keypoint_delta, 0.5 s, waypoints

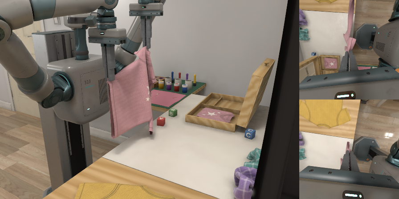R -141 231 891, 1 100 0, -85 0 52, 3. L -14 152 1103, 0 100 -1, -94 0 33, 5. Base. Camera 549, 0 33 94, 100 1 0

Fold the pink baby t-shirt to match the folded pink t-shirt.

R461485524496500502504500497 L461486523495500503503500498
